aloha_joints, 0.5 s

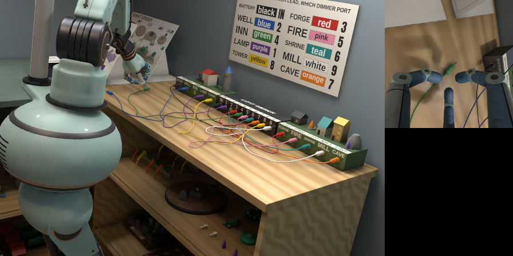R joints -55 50 93 99 -25 -10, 436 494 39, 56 17 -81, 65 -70 29, 27, tips 0 -22 132, 18 11 133, -19 11 133. Torso joints 311. Base. Camera -437 -1158 539, 54 77 -34, 84 -54 11
[-0.965, 0.866, 1.628, 1.721, -0.436, -0.166, 0.19, 0.000, -0.022, 0.132, 0.018, 0.011, 0.133, -0.019, 0.011, 0.133, 0.311, 0.000, 0.000, 0.000]

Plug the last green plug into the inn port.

[-0.955, 0.883, 1.607, 1.730, -0.424, -0.200, 0.19, 0.000, -0.022, 0.132, 0.018, 0.011, 0.133, -0.019, 0.011, 0.133, 0.311, 0.000, 0.000, 0.000]
